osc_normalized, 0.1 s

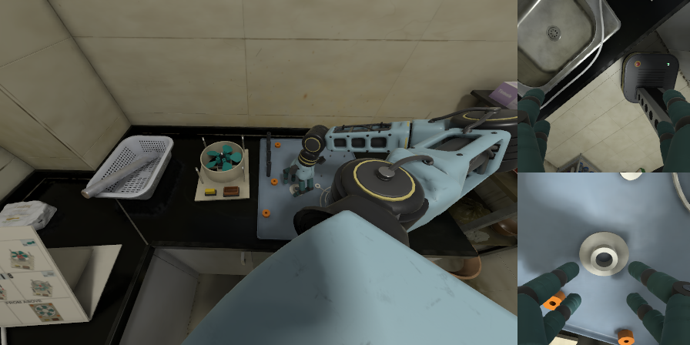R 252 -429 43, 6 14 -99, -93 36 0, 47, tips 18 -32 131, 19 32 131, -19 32 131, -19 -32 131. L 230 392 330, 0 0 -100, 0 -100 0, 112, tips 19 66 131, 19 -66 131, -19 -66 131, -19 66 131. Base. Head -48 51. Camera 101 -56 598, 42 -46 -78, -74 -67 0

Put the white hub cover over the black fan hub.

[0.001, -0.002, -0.024, 0.000, 0.000, 0.000, 0.15, 0.000, 0.000, 0.000, 0.000, 0.000, 0.000, 0.000, 0.000, 0.000, 0.000, 0.000, 0.000, 0.000, 0.000, 0.000, 0.000, 0.000, 0.000, -1.00, 0.000, 0.000, 0.000, 0.000, 0.000, 0.000, 0.000, 0.000, 0.000, 0.000, 0.000, 0.000, 0.000, 0.000, 0.000, 0.000, 0.000]
